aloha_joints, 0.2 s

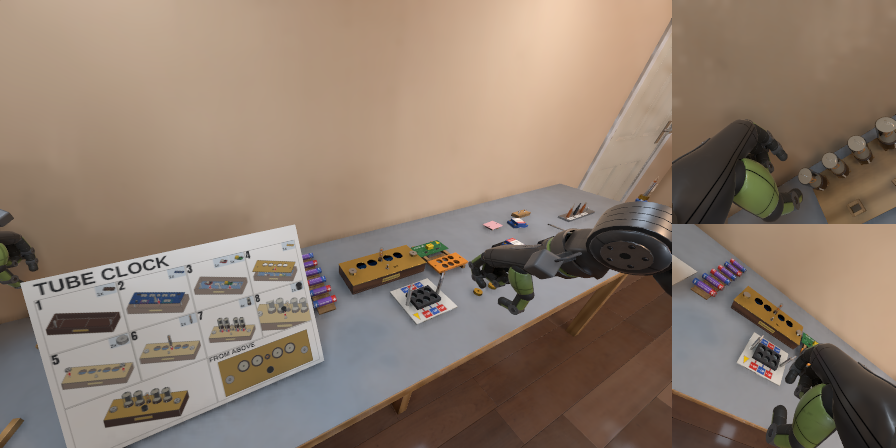R joints 90 59 -74 113 81 -72 25, 480 -195 978, -1 -1 -100, 86 51 -1, 17, tips 17 24 106, 17 70 108, 6 44 74, -10 41 66, -22 39 60. L joints 86 95 -73 61 82 -64 3, 352 768 960, 0 0 -100, -80 -60 0, 24, tips 15 -20 124, 15 -74 125, 6 -43 74, -10 -40 66, -22 -39 59. Torso joints 336. Base. Camera 109 21 1328, 84 18 -52, 21 -98 0
[1.506, 1.658, -1.280, 1.068, 1.440, -1.121, 0.044, 0.25, 0.015, -0.020, 0.124, 0.015, -0.074, 0.125, 0.006, -0.043, 0.074, -0.010, -0.040, 0.066, -0.022, -0.039, 0.059, 1.563, 1.028, -1.287, 1.974, 1.414, -1.251, 0.434, 0.18, 0.017, 0.024, 0.106, 0.017, 0.070, 0.108, 0.006, 0.044, 0.074, -0.010, 0.041, 0.066, -0.022, 0.039, 0.060, 0.336, 0.000, 0.000, 0.000]

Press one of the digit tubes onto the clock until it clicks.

[1.487, 1.660, -1.304, 1.056, 1.461, -1.081, 0.030, 0.25, 0.015, -0.020, 0.124, 0.015, -0.074, 0.125, 0.006, -0.043, 0.075, -0.010, -0.040, 0.066, -0.021, -0.039, 0.060, 1.563, 1.029, -1.287, 1.974, 1.414, -1.250, 0.434, 0.18, 0.017, 0.024, 0.107, 0.017, 0.070, 0.108, 0.006, 0.044, 0.073, -0.010, 0.041, 0.066, -0.021, 0.039, 0.060, 0.336, 0.000, 0.000, 0.000]
